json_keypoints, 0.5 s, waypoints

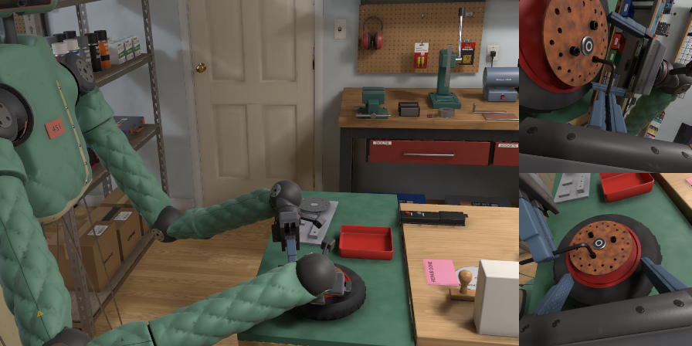R 820 -209 64, 7 75 -65, 100 -9 0, 110. L 753 -168 104, 11 -87 -48, 1 -48 87, 4. Base. Camera 798 -1341 809, -9 93 -37, 100 8 -4
{"right": {"points": [811.2, -299.4, 142.7, 754.9, -202.9, 64.3, 884.3, -215.0, 64.3]}, "left": {"points": [740.1, -63.8, 162.2, 753.5, -174.0, 115.1, 753.3, -162.2, 93.6]}, "base": [0.0, 0.0, 0.000]}

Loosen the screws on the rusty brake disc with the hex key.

{"right": {"points": [809.5, -295.9, 128.8, 753.1, -201.6, 47.8, 882.5, -213.6, 48.0]}, "left": {"points": [705.5, -98.3, 160.6, 757.9, -195.0, 111.6, 754.0, -186.1, 94.1]}, "base": [0.0, 0.1, 0.000]}
